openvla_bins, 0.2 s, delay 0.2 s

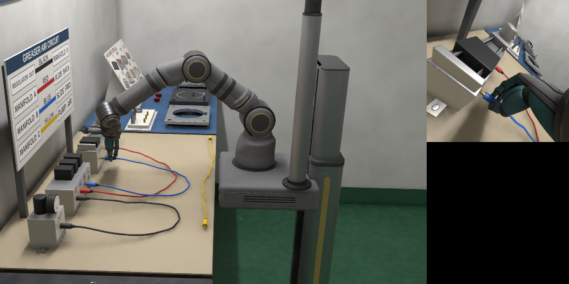R -350 52 1776, -10 93 35, 11 -34 93, 7, tips 12 30 104, 19 50 105, 4 49 105. Base. Camera 1558, 3 -93 -35

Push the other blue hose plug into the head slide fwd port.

124 128 128 128 128 128 0 128 128 128 128 128 128 128 128 128 128 128 128
